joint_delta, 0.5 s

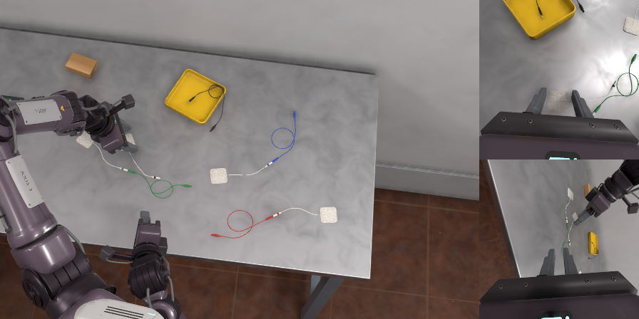R joints 21 -4 -84 101 17 -59 124, 300 304 61, 45 68 -58, 54 31 78, 16. L joints -19 121 -36 104 -3 17 -85, 415 506 16, 39 -16 -91, -37 -93 1, 50. Torso joints 672. Camera 62 -177 1634, 29 26 -92, 74 -67 4

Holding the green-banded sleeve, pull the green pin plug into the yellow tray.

R500500501500499500500500 L540568462546524561432466
